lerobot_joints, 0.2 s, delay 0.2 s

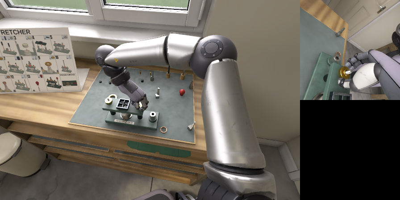R joints 120 21 56 85 132 108 18, 436 -95 924, 0 0 -100, -84 -55 0, 26, tips 13 20 104, 20 59 105, 5 58 106, -8 34 55. Torso joints 682. Base. Head -20 51. Camera 122 -27 1349, 59 -21 -78, -34 -94 0
{"j1.pos": 119.6, "j2.pos": 20.6, "j3.pos": 56.0, "j4.pos": 85.1, "j5.pos": 132.1, "j6.pos": 107.8, "j7.pos": 17.9, "grip.pos": 33, "thumb_x.pos": 12.7, "thumb_y.pos": 19.6, "thumb_z.pos": 104.4, "index_x.pos": 20.0, "index_y.pos": 59.0, "index_z.pos": 104.9, "middle_x.pos": 4.9, "middle_y.pos": 57.9, "middle_z.pos": 105.5, "ring_x.pos": -8.3, "ring_y.pos": 34.0, "ring_z.pos": 55.2, "t1.pos": 682.2, "forward.pos": 0.0, "left.pos": 0.0, "turn_left.pos": 0.0, "pan.pos": -20.1, "tilt.pos": 51.3}

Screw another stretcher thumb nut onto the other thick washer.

{"j1.pos": 119.5, "j2.pos": 20.9, "j3.pos": 55.9, "j4.pos": 84.7, "j5.pos": 132.9, "j6.pos": 107.7, "j7.pos": 19.1, "grip.pos": 10, "thumb_x.pos": 12.8, "thumb_y.pos": 21.8, "thumb_z.pos": 104.5, "index_x.pos": 20.1, "index_y.pos": 53.8, "index_z.pos": 105.6, "middle_x.pos": 4.9, "middle_y.pos": 54.0, "middle_z.pos": 105.6, "ring_x.pos": -8.3, "ring_y.pos": 34.0, "ring_z.pos": 55.3, "t1.pos": 682.2, "forward.pos": 0.2, "left.pos": 0.1, "turn_left.pos": 0.0, "pan.pos": -20.1, "tilt.pos": 51.3}
